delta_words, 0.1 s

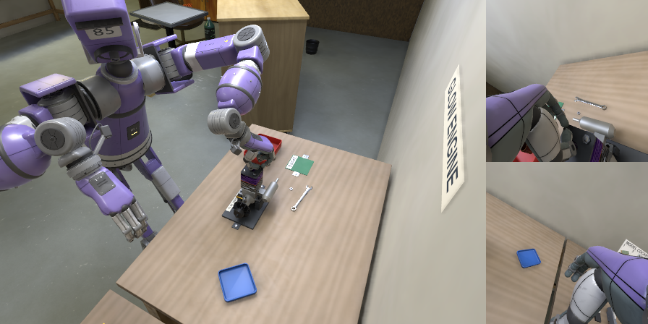R -260 535 395, 0 100 0, 78 1 -62, 69, tips 15 5 125, 21 89 125, 4 89 126, -12 89 122. L 50 638 667, 0 100 1, -93 0 -36, 0, tips 17 -35 106, 19 -56 108, 6 -43 72, -10 -41 64. Base. Camera 796, 0 68 74, 100 1 0

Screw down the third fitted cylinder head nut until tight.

R up 1 tipaway 0 open 1t500500500i500500500m500500500r500499500 L right 1 tipnear 1 cw 28t502491495i502509495m500500497r500500497 B500500500
